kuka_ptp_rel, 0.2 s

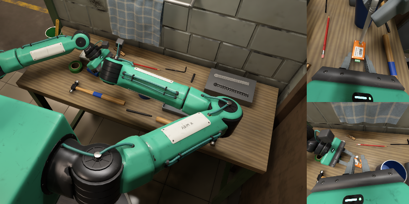R joints 69 40 -83 128 31 -79 72, 559 -84 125, 68 20 -71, 29 -96 0, 20. L joints 52 24 -64 89 87 -67 -50, 575 -35 17, -12 -66 -74, -98 18 0, 39. Torso joints 603. Base. Camera -38 -409 911, 51 16 -85, 31 -95 1

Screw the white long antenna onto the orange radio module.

R: PTP_REL {A1 3.09, A2 -1.31, A3 0.29, A4 -3.26, A5 10.66, A6 -1.37, A7 -2.68}
L: GRIP(28.9)
